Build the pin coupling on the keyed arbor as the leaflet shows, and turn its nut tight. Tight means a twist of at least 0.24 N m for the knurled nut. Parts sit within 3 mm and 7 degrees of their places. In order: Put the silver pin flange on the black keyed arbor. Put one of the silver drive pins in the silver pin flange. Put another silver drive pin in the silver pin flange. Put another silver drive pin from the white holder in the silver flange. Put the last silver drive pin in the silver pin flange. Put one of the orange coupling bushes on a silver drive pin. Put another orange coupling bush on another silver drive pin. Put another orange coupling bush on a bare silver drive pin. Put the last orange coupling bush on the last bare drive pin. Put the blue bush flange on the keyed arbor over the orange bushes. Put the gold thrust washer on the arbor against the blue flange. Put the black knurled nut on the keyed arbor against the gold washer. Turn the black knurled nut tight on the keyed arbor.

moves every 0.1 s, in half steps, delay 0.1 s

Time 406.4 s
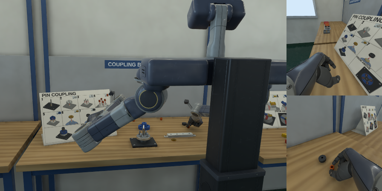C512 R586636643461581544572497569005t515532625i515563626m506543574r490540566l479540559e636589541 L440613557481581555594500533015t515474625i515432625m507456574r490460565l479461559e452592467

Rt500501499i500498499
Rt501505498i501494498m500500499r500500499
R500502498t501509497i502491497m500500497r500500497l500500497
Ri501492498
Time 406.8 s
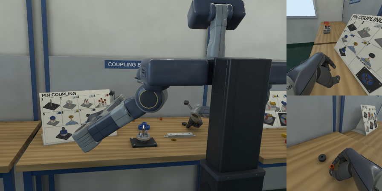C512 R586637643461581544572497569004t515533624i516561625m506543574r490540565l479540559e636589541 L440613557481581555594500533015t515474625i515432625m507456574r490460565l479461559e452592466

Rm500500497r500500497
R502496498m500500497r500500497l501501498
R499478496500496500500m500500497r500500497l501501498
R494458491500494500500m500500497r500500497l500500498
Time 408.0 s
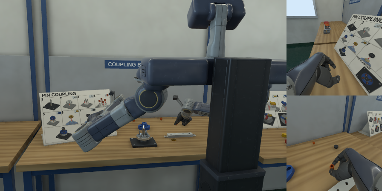C512 R558623615455581537559496580003t515534624i515561625m506544564r490541557l478542551e636591539 L440613557481581555594500533015t515474625i515432625m507456574r490460565l479461559e452592467

R418478413500486500500r500502499e461504511
R418478413500486500500e455500512
R420478413498486500500e449498513
R420478413498486500500e443496512
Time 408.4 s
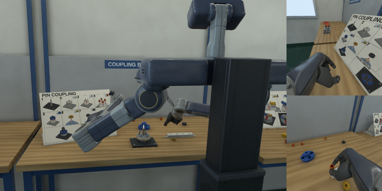C512 R539618595451581533551496586004t515534624i515561625m506545563r490543556l478542551e628592541 L440613557481581555594500533015t515474625i515432625m507456574r490460565l479461559e452592467

R418478413500488502500e435496512
R420480413500490502500e428494509
R424484418500488500500e430494504
R432490427500486500500e437494499
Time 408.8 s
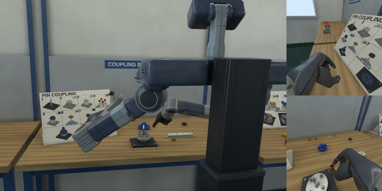C512 R521614576448581528543497590004t515534624i515561625m506545563r490543556l478542551e614591543 L440613557481581555594500533015t515474625i515432625m507456574r490460565l479461559e452592467

R459508454500490500500
R487522482500494500500
R501522496
R504512499
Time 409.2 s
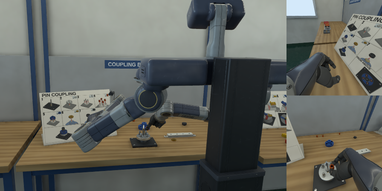C512 R513616568447581525537496593004t515534624i515561625m506545563r490543556l478542551e606591543 L440613557481581555594500533015t515474625i515432625m507456574r490460565l479461559e452592467

R502504500500498502500
hold
hold
hold
hold
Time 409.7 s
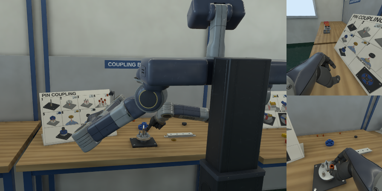C512 R513617568446581524536496593004t515534624i515561625m506545563r490543556l478542551e607592542 L440613557481581555594500533015t515474625i515432625m507456574r490460565l479461559e452592467

hold
hold
R504500499
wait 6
R504500497
R506504497
R506506497
R504506497
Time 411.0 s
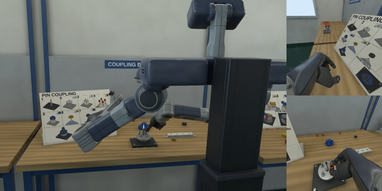C512 R514618568446581524536496593004t515534624i515561625m506545563r490543556l478542551e607593542 L440613557481581555594500533015t515474625i515432625m507456574r490460565l479461559e452592467

R502506498
R502508500
R502508500
R502506500
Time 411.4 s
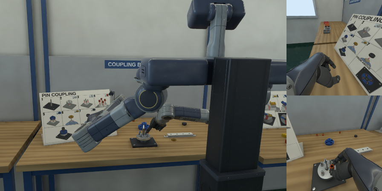C512 R514620568446581524536496593004t515534624i515561625m506545563r490543556l478542551e608594541 L440613557481581555594500533015t515474625i515432625m507456574r490460565l479461559e452592467

hold
Rt499508497i501492497
R504498497
hold
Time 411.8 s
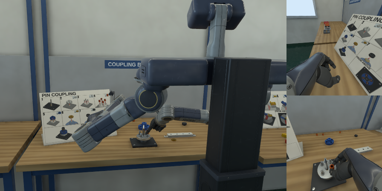C512 R514621568446581524536496593003t515534624i515561625m506545563r490543556l478542551e608594541 L440613557481581555594500533015t515474625i515432625m507456574r490460565l479461559e452592467

Rt501508498
hold
R502502498t502505499i501495499
R502510498t500501500i500499500 L504494499
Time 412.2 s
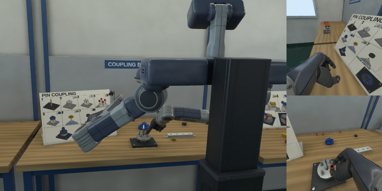C512 R514621568446581524536496593004t513534624i516560625m506545563r490543556l478542551e608594541 L440613557481581555594500533015t515474625i515432625m507456574r490460565l479461559e452592467

R502516498t500499500i500501500e502500500 L504482497
R502516500t500498500i500502500 L502458498
R502510500t500497500i500503500 L502438498
Rt500495500i500504500m500500501r500499501l500500501 L502424500e482466526
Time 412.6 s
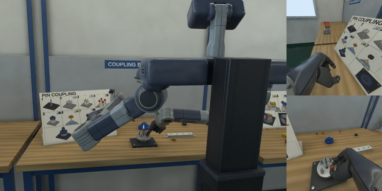C512 R514624568446581524536496593006t513532624i516562625m506545563r490543556l478542551e608594541 L440609557481581555594500533015t515474625i515432625m507456574r490460565l479461559e451590468

R504498499t501495500m500498504r500498504l501498503 L502428500e482464526
R504494499i499503500m500499507l501497504 L504456499
R502486498m500500504r500499506l500499503
R502472498m500500502l500499502
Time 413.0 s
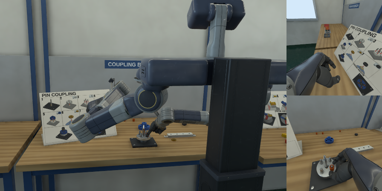C512 R514624568446581524536496593013t514527624i515567625m506543567r490541559l479540554e608595540 L440596557481581555594500533015t515474625i515432625m507456574r490460565l479461559e448584472

R506456499498500500500m500500502r500499504l500500502
R522440498498504500500r500500502e505480515
R540436497496506503500m500500502r500500502l500500502e517480515
R554456496496508503500m500500502r500500502
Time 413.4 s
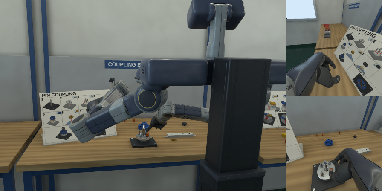C512 R516615568446581524537497593014t514526624i515568625m506543570r490540564l478540556e608592542 L440596557481581555594500533015t515474625i515432625m507456574r490460565l479461559e448584472

R555482498496508501500m500500502l500500502
R532510498m500500502
R510524498m500500502l501500501
R500518500
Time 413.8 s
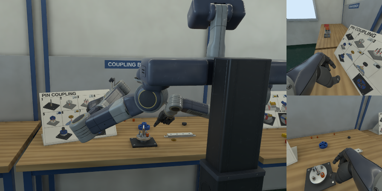C512 R525610568446581524542500591014t514526624i515568625m507543572r490540566l478539559e615593542 L441596557481581555594500533015t515474625i515432625m507456574r490460565l479461559e448584472

R500506500m500501501
hold
R504498497
B501500500
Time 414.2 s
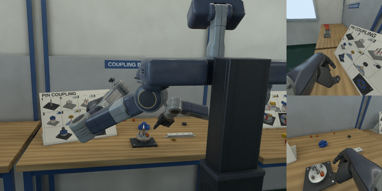C512 R525613568446581524542500591014t514526624i515568625m507543574r490540566l479539559e615594541 L440596557481581555594500533015t515474625i515432625m507456574r490460565l479461559e448584472

B508499500
B519499500
B530498500
B539497500
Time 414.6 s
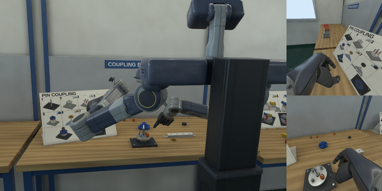C512 R524612572446581525542500591014t514526624i515568625m507544574r490540566l479539559e614594545 L440595561481581556594500533015t515474625i515432625m507456574r490460565l479461559e447584476

B546497500
B550497500
B549497500
B546497500
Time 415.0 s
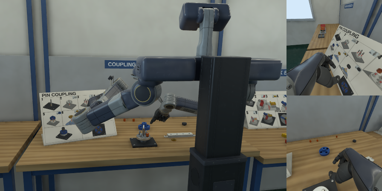C512 R520613594446581524542500591014t514526624i515568625m507544574r490540566l479539559e611594564 L436596583481581555594500533015t515474625i515432625m507456574r490460565l479461559e444584495

B540497500
B532497500
B521498500
B510500500
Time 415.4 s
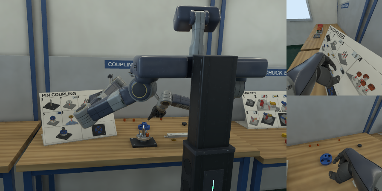C512 R518613610446581524542500591014t514526624i515568625m507544574r490540566l479539559e608594582 L433596599481581555594500533015t515474625i515432625m507456574r490460565l479461559e441584512

hold
hold
hold
hold
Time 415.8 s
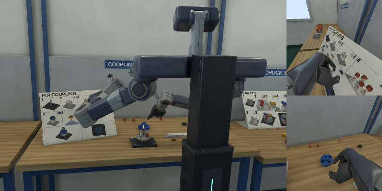C512 R517613610446581525541500591014t514526624i515568625m507544574r490540566l479539559e607594584 L433595599481581556594500533015t515474625i515432625m507456574r490460565l479461559e440584514

hold
hold
hold
hold
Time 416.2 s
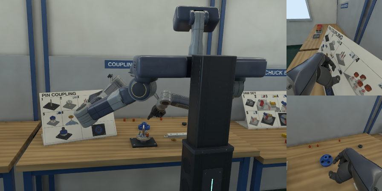C512 R517613611446581524542500591014t514526624i515568625m507544574r490540566l479539559e607594584 L433596600481581555594500533015t515474625i515432625m507456574r490460565l479461559e440584515

R513504526 L504468497
R525510561 L507440503
R538514591502502500500e547492502 L527430515498506500500e491458540
R546516608e549486503 L552436527496514501500e495456554
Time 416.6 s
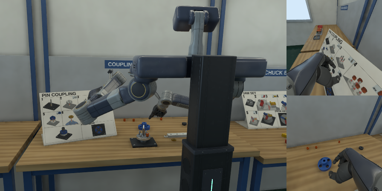C512 R520615619447581525542500591014t514526624i515568625m507544574r490540566l479539559e611594584 L433588601481581555595500532015t515474625i515432625m507456574r490460565l479461559e439582517

R549516617e545486502 L572466540496518503500e509472559
R550516619502502502500e535486504 L586500550496522503500e521492559
R550516619e526484508 L593518553496522501500e529500558
R550518619e516480509 L593522553496522501500e531500558
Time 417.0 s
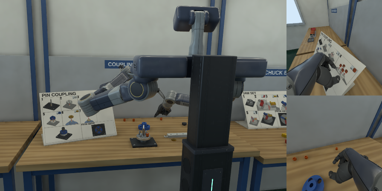C512 R531619646447581526543499590014t514526624i515568625m507544574r490540566l479539559e620591585 L450583610488583555598502518015t515474625i515432625m507456574r490460565l479461559e441575529

R550518619502502502500e504478513 L592524551496524501500e534500553
R547518618504502501500e493476518 L592524551496524501500e536500553
R544520612e483476519 L590524551496524501500e540498552
R540526599e473478517 L591522553496524503500e542496553
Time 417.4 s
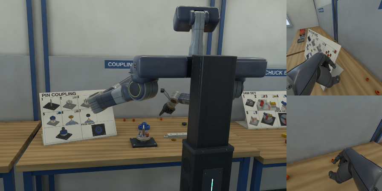C512 R541623672447580528544498590014t514526624i515568625m507544574r490540566l479539559e622586588 L471589622497584553600503501015t515474625i515432625m507456574r490460565l479461559e448575542

R525532559502502500500 L589524553496524503500e545496549
R507532519 L583528556496524501500e544498543
R500524498 L562542562496528501500e536502530
R499512496 L535554571496530501500e523506516
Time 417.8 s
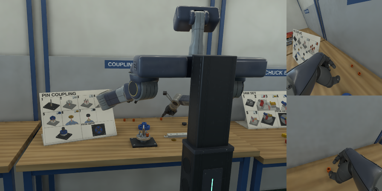C512 R546630684447580529544497590014t514526624i515568625m507544574r490540566l479539559e618584590 L490595635505586550598505482015t515474625i515432625m507456574r490460565l479461559e458574552

R497504496502500500500 L496564572496528501500e509510503
R497502496 L466570569496526501500e499512494
L449572566496524501500
L444570565496524501500
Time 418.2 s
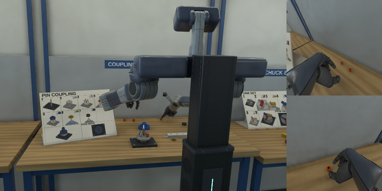C512 R545632683447580529544496590014t514526624i515568625m507544574r490540566l479539559e617585589 L488610651514589544592504462015t515474625i515432625m507456574r490460565l479461559e461576554

L444570563498522502500
L446564560498520502500
L445542555498520500500e520490521
L449520546498520500500e518480521
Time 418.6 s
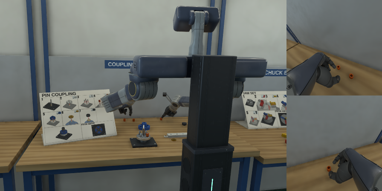C512 R545632683447580529544496590014t514526624i515568625m507544574r490540566l479539559e617585589 L477625665520590538585504447015t515474625i515432625m507456574r490460565l479461559e464578555

L466518524
L487526504
L497522496
R502498498 L499512496500500500500
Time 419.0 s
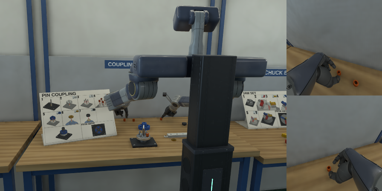C512 R545632683447580529544496590014t514526624i515568625m507544574r490540566l479539559e617585589 L472630670523591536581503441015t515474625i515432625m507456574r490460565l479461559e467576558

hold
L500500498
hold
hold
hold
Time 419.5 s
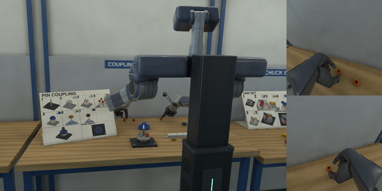C512 R545632683447580529544496590014t514526624i515568625m507544574r490540566l479539559e617585589 L472631670523591536581503441015t515474625i515432625m507456574r490460565l479461559e468577558

hold
hold
R499498496 L499498496
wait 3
L501510506t500494500i500504500
L502520514
L504522511t500495500i500504500
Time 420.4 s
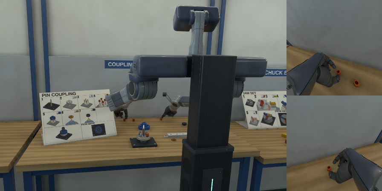C512 R545631683447580529544496590014t514526624i515568625m507544574r490540566l479539559e617585589 L471633671523591536581503441011t515471625i515434625m507456574r490460565l479461559e469577558

L503518504502500502500t500495500i500505500
L502510498t499495500
Lt500498500i501505500
Lt500497499i501504499
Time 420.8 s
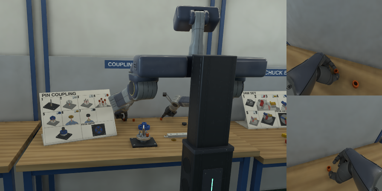C512 R545632683447580529544496590014t514526624i515568625m507544574r490540566l479539559e617585589 L472637673522590537581504441005t515467625i515438626m507456574r490460565l479461559e472578560

L502500498t501492497i501508497m500500497r500499498l500499498
Lt501491497i501508497r500500497l501500497
Lt501490497i501509497m500500497l501500497
L501494496500502500500m500500497r500500497l501500498
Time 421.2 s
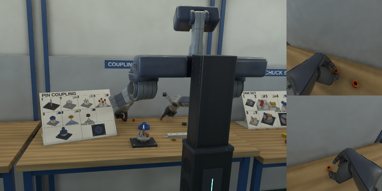C512 R545632683447580529544496590014t514526624i515568625m507544574r490540566l479539559e617585589 L472637673522590536581504441004t515466624i516439625m507456571r491460563l479461557e473578560

L501478494500508500500m500500497l500500498
L502460489500516500500m500500497r499500497l500500498
L507456462500524500500e443502463
L518462432500530500500m500500497r500499497l500499498e424514438
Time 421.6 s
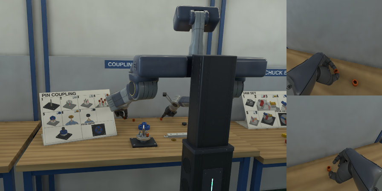C512 R545632683447580529544496590014t514526624i515568625m507544574r490540566l479539559e617585589 L473631671525591534575504434004t515466624i515439625m507456568r490460560l479461554e469577559

L524468406500532500500e423522422
L529468391500532498500m500500497r500499498l500499498e432524415
L534470384498534498500e439520409
L536472382498538498500m500499498r499499499l500499499e448512412
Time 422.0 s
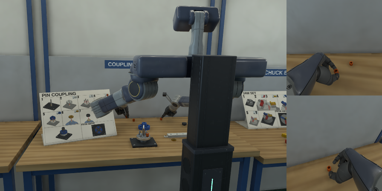C512 R545631683447580529544496590014t514526624i515568625m507544574r490540566l479539559e617585589 L478624651532590528558505419004t515466624i515439625m507456564r490459557l478459552e452582542

L536472382498542500500e456506410
L536470382498542500500e462500413
L536470382498542498500r500499499e467496417
L536472382498542498500e471490418
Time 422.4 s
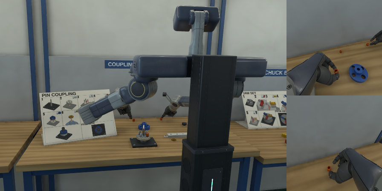C512 R545631683447580529544496590014t514526624i515568625m507544574r490540566l479539559e617585589 L486618625538591517532505405004t515466624i515439625m507455563r490458557l478459551e442584522

L536472382498542498500e478486421
L536470382498542500500e482486422
L538472382498540500500e488488423
L538474382498536498500e497490423
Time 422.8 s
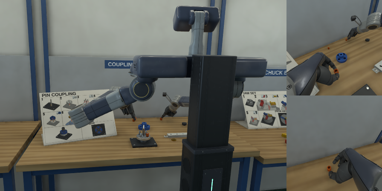C512 R545632683447580529544496590014t514526624i515568625m507544574r490540566l479539559e617585589 L493611599541591505502505400004t515466624i515439625m507455563r490458556l478458551e437582503

L534488392498538498500e502494431
L529516410498546498500e507504450
L520532440498542498500
L510538474498526500500
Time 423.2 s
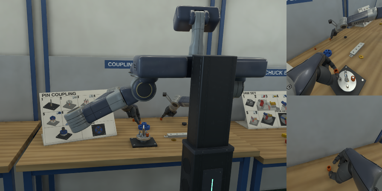C512 R545632683447580529544496590014t514526624i515568625m507544574r490540566l479539559e617585589 L500612577541591492472504404004t515466624i515439625m507455563r490458556l478458551e438581488

L503532495500512500500
L502520500
L502508498500502500500
L500502498
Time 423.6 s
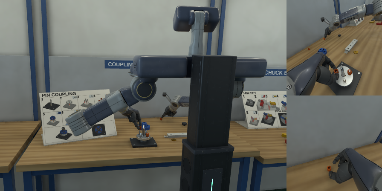C512 R545632683447580529544496590014t514526624i515568625m507544574r490540566l479539559e617585589 L500617575540591488464504407004t515466624i515439625m507455563r490458556l478458551e439584486

hold
hold
hold
L502500498
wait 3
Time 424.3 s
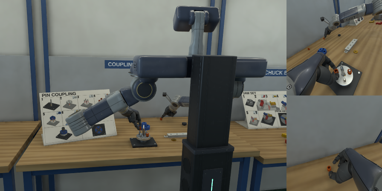C512 R545632683447580529544496590014t514526624i515568625m507544574r490540566l479539559e617585589 L500618575540591488463504407004t515466624i515439625m507455563r490458556l478458551e439584486

hold
hold
L502500500
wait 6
R489510506t501504500i501495500 L502498502498500498500
R480522514 L501496506
R481524509t500504500i500495500 L499500504
